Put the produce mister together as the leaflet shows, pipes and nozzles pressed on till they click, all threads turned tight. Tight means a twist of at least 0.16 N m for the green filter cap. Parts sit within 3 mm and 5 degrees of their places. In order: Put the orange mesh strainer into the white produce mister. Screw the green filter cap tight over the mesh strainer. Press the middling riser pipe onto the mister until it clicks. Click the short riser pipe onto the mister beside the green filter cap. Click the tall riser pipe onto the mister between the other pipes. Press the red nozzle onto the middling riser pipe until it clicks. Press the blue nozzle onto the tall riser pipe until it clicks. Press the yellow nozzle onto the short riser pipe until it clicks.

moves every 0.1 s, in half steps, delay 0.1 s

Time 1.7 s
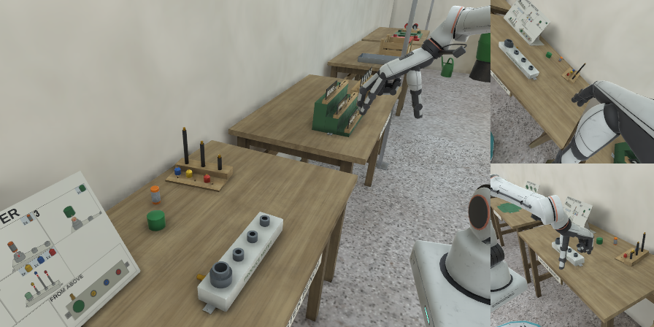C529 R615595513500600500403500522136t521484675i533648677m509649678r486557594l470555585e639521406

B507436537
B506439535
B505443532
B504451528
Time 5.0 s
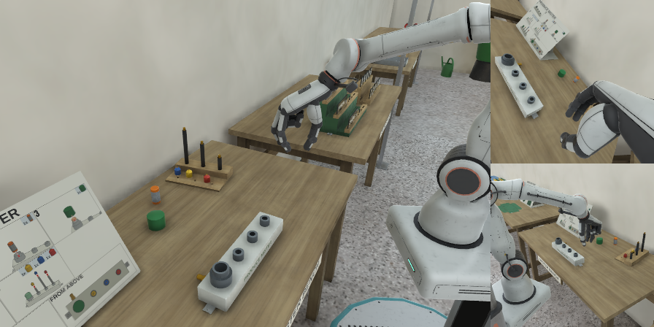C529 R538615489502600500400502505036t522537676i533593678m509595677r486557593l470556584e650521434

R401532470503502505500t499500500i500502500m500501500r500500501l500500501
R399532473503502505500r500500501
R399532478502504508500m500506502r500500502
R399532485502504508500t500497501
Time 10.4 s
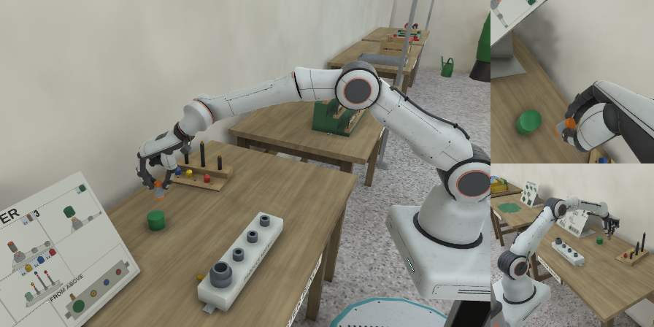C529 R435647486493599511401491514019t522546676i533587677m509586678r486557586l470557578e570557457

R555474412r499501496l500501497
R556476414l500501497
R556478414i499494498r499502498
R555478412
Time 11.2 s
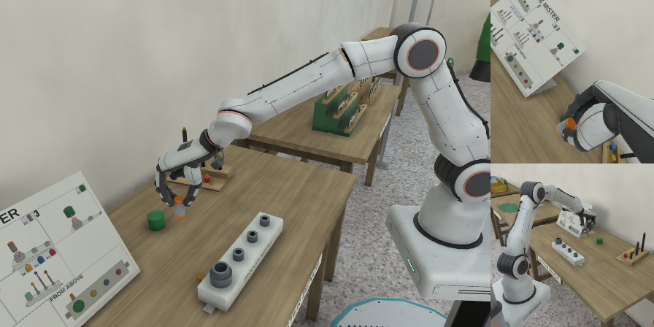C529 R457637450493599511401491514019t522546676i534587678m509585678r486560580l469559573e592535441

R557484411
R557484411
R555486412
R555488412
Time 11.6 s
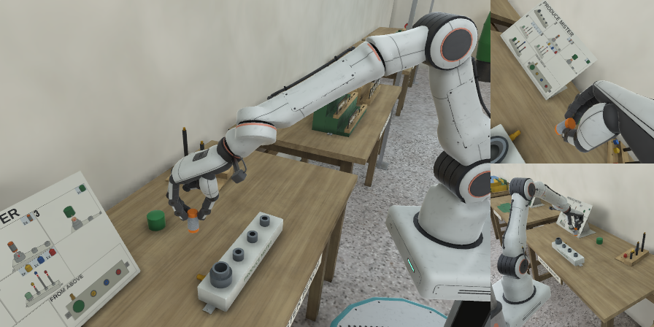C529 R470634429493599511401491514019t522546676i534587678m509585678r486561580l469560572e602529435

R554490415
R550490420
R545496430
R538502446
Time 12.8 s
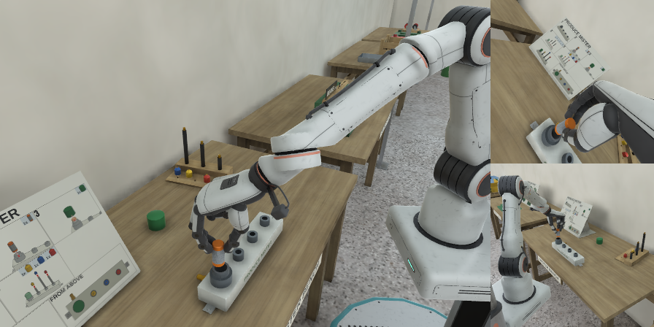C529 R487634402494599511401492514019t522546676i534587678m509585678r486561580l469560572e610526429

R507514505
R504514502502502499500
R504516502
R501514502
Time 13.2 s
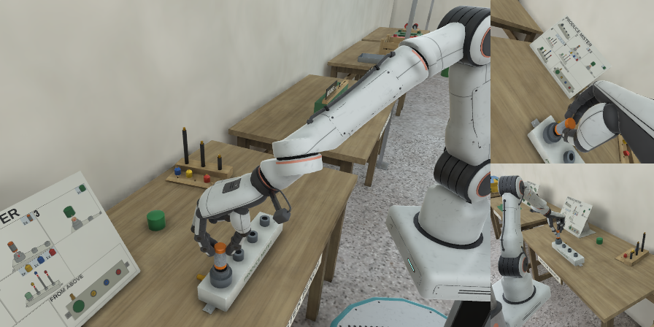C529 R488637402494599511401492515019t522546676i534587678m509585678r486561580l469560572e610526428

R501508502
hold
hold
R504512502
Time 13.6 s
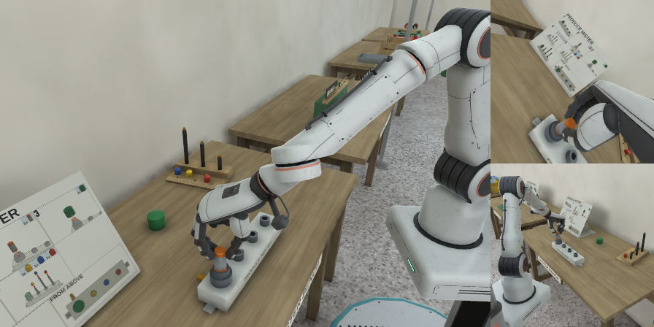C529 R488640402494599512401493515019t522546676i534587678m509585678r486561580l469560572e609527428

R504526502
R501530502
R500522500
R501518502
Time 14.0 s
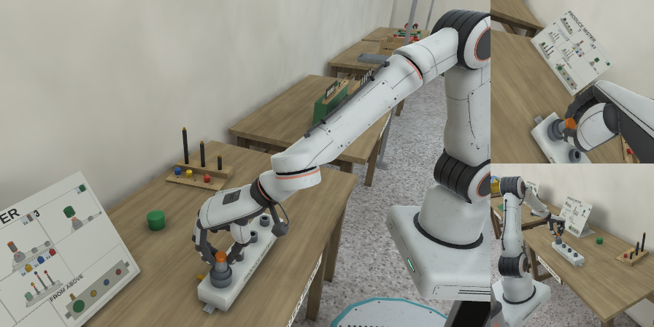C529 R488644402495599512401493515019t522546676i534587678m509585678r486561580l469560572e607528427

R504512502499500503500
R504506502
R503500501
hold
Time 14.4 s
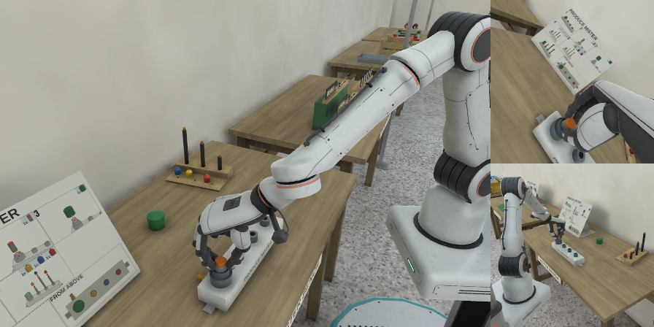C529 R488648402494599512401492515019t522546676i534587678m509585678r486561580l469560572e605528427

hold
R501500502t500511497i499496499m499494498
Rt500504499i500499500m500498499
R502500503t500499500i500501500m500501500
Rt500499500i500501500
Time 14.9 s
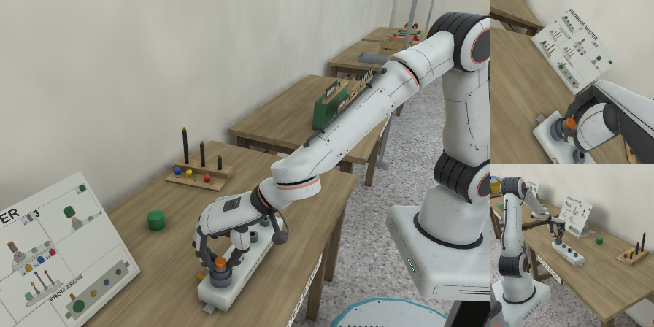C529 R488648402494599512401492515020t522546676i534587678m509586678r486561580l469560572e605529426

Rt500498500i500502500m500502500
R503498501t500498500i500502500m500502500
Rt500494500i500506500m500507500r500499502l500499502
Rt500492500i500507500m500509500r500500505l500500504
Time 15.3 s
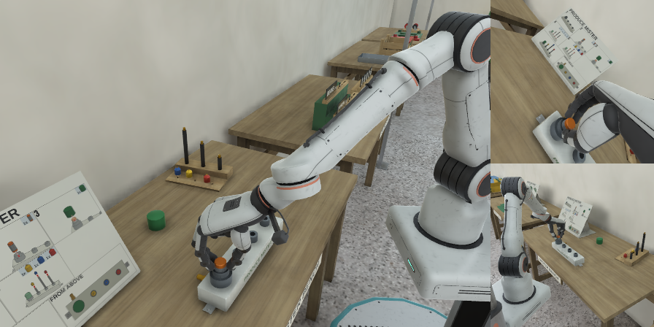C529 R488648402494599512401492515024t522543677i534589678m509588678r486561580l469560572e605529426

Rt500495500r500497508l501498505
Rr500499504l502497508
R501496502t500499500i500501500r500496506l501496505
R501482502t500494500i500506500m500506499r500497505l501498504
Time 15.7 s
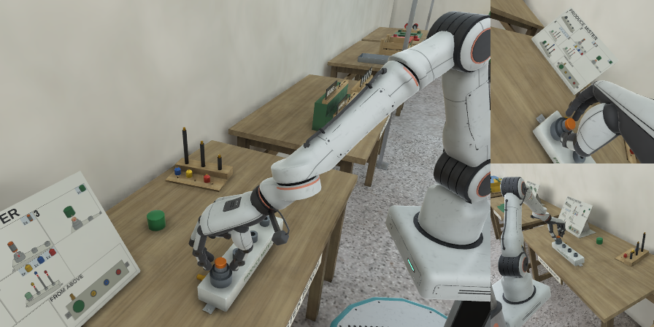C529 R488648402494599512401492515039t521536677i534596678m509597678r486559587l469557579e605529426

R500464504t500488500i500512500m500511499l500500503
R487454521t500488500i500512500m500512500r500500503l501500502
R469454541r500501502l500500502
R450466564
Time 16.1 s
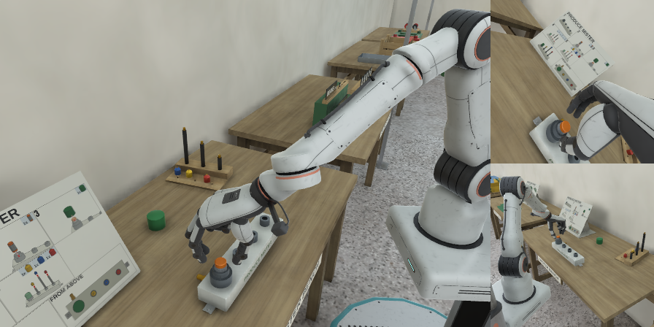C529 R487642404493599512401492515060t521526677i534607678m509607678r486556592l470555584e607528428

R436480581r500501501
R430492587l501500500
R430498590500500500500
R429504588499500498500
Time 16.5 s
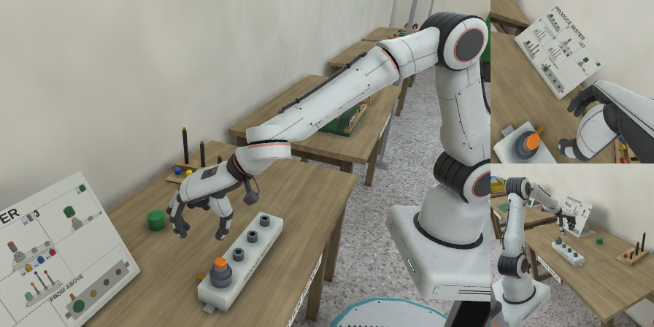C529 R476638417494599512401492515066t521523677i534610678m509610678r486557594l469555585e601530432

R427508589495500496500
R427512589492500491500
R428514591490502487500
R433516583490502487500
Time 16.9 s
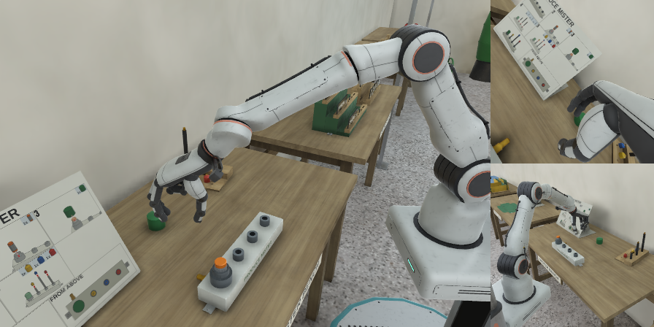C529 R458640438500600508401499515066t521523677i534610678m509610678r486557594l470555585e588538438

R436518577492500486500
R443520568493500488500
R450524562493502492500
R454526557494502494500
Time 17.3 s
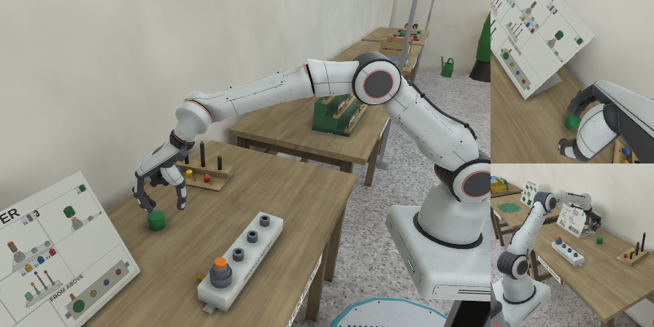C529 R444644455512599502402512515066t521523677i534610678m509610678r486557594l470555585e571554446

R459530549494500494500
R463540545497500495500
R474542534
R488536516
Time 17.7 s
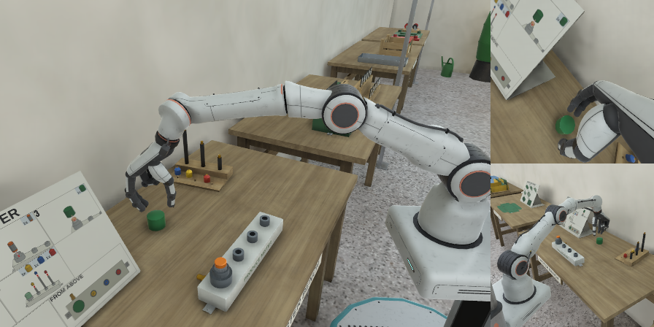C529 R436651466518598498403519515066t521523677i534610678m509610678r486557594l470555585e559575452

R498520504
R500506500
hold
hold
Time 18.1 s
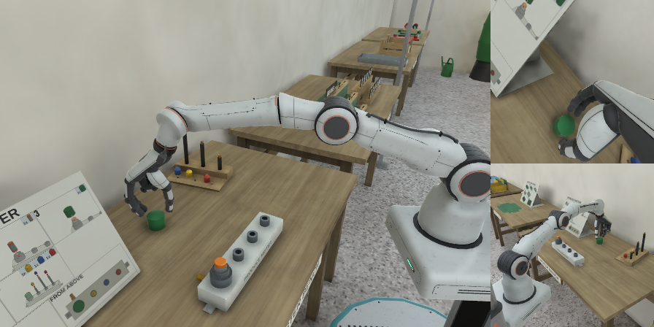C529 R434657468518598498403518515066t521523677i534610678m509610678r486557594l470555585e557580453

hold
R502502499
R500510500
R501524502
R503532501
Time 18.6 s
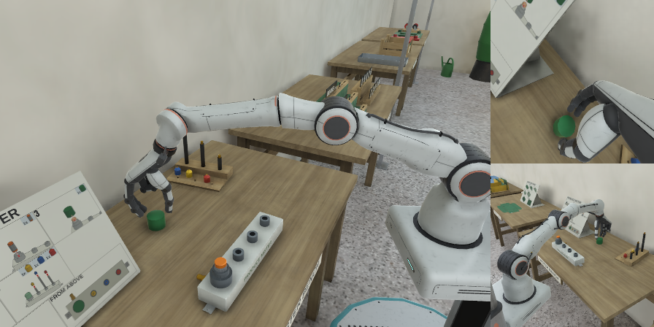C529 R433658468518598498403518515066t521523677i534610678m509610678r486557594l470555585e557581453

R503530501
R502522499t500503500i500497500m500497500
R503512501t500505500i500495500m500495500
R503504501t500505500i500495500m500495500
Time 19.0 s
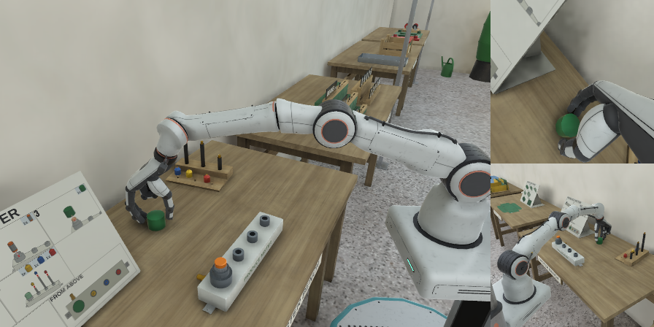C529 R433664468518598498403518515065t521523677i534609678m509610678r486557594l470555585e557583453

Rt500504500i500495500m500495500
Rt500504500i500495500m500495500
Rt500504500i500495500m500495500
Rt500504500i500495500m500495500
